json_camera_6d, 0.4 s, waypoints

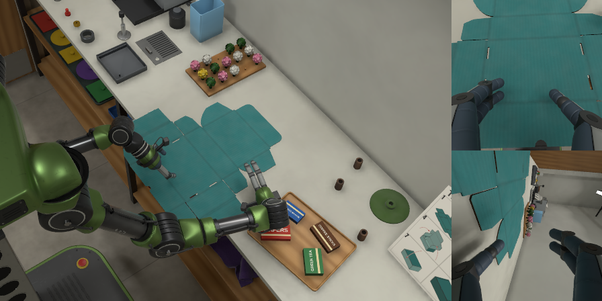R 89 78 1919, -33 -69 64, -19 -62 -76, 73, tips 0 -45 146, 12 44 147, -12 44 147. L -201 48 1962, 38 24 89, 50 76 -42, 73, tips 0 46 146, 12 -44 147, -12 -44 147. Base. Camera 1679, 5 -58 -81
{"right": {"position": [0.089, 0.078, 1.919], "rotation": [-0.925, 0.373, -0.072, -0.191, -0.618, -0.762], "gripper": 0.073, "thumb": [0.000, -0.045, 0.146], "index": [0.012, 0.044, 0.147], "middle": [-0.012, 0.044, 0.147]}, "left": {"position": [-0.201, 0.048, 1.962], "rotation": [0.779, -0.605, -0.165, 0.500, 0.758, -0.419], "gripper": 0.073, "thumb": [0.000, 0.046, 0.146], "index": [0.012, -0.044, 0.147], "middle": [-0.012, -0.044, 0.147]}, "base": [0.000, 0.000, 0.000]}

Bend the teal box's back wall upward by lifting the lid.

{"right": {"position": [0.087, 0.076, 1.920], "rotation": [-0.922, 0.379, -0.077, -0.190, -0.617, -0.764], "gripper": 0.073, "thumb": [0.000, -0.045, 0.146], "index": [0.012, 0.045, 0.147], "middle": [-0.012, 0.045, 0.147]}, "left": {"position": [-0.202, 0.068, 1.989], "rotation": [0.779, -0.605, -0.165, 0.500, 0.758, -0.418], "gripper": 0.073, "thumb": [0.000, 0.046, 0.146], "index": [0.012, -0.045, 0.147], "middle": [-0.012, -0.045, 0.147]}, "base": [0.000, 0.000, 0.000]}
